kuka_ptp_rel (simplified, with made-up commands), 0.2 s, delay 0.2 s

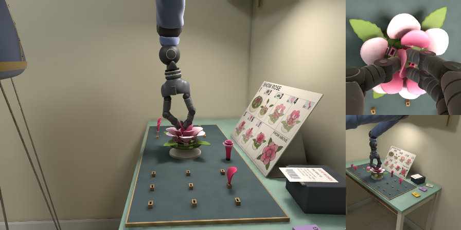R joints 101 22 -129 108 -56 -9 -161, 722 -97 928, 15 -5 -99, 89 -44 15, 3, tips 0 -13 176, 15 10 178, -15 14 177. Torso joints 855. Base. Camera 435 -926 1174, 28 93 -23, 96 -29 -2

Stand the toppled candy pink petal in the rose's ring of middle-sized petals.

PTP_REL {A1 0.12, A2 -0.05, A3 0.09, A4 0.15, A5 -0.12, A6 0.05, A7 0.19}
GRIP(0.0)
